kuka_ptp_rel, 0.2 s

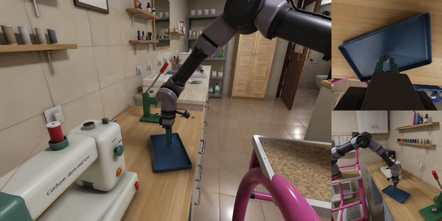R joints -57 62 17 85 -36 43 -16, 468 504 51, 0 -1 -100, 100 0 0, 18. Camera -200 332 499, 89 25 -37, 26 -97 -2

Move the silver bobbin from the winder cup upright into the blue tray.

PTP_REL {A1 -0.28, A2 1.63, A3 -0.42, A4 -0.68, A5 -0.07, A6 -1.17, A7 0.55}
GRIP(11.7)
